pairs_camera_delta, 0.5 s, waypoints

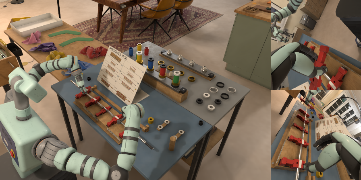R -54 156 1226, -5 68 73, -31 -71 64, 49, tips 13 9 104, 18 70 105, 3 70 105. L -332 9 1431, 12 68 72, -48 -59 64, 24, tips 19 -21 105, 17 -56 105, 3 -58 105. Base. Camera 1089, 0 -77 -64

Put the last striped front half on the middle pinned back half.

R: position x=+0 y=+0 z=+0 rotation rx=-0.1 ry=+0.3 rz=+0.0 grip=+1 thumb thumb_x=+0 thumb_y=+0 thumb_z=+0 index index_x=+0 index_y=-1 index_z=+0 middle middle_x=+0 middle_y=+1 middle_z=+0 | L: position x=+81 y=+78 z=+23 rotation rx=-0.9 ry=+8.7 rz=+5.3 grip=-15 thumb thumb_x=+0 thumb_y=-10 thumb_z=-2 index index_x=+0 index_y=+6 index_z=-1 middle middle_x=+0 middle_y=+4 middle_z=-1 | base forward=+0 left=+0 turn_left=+0.0
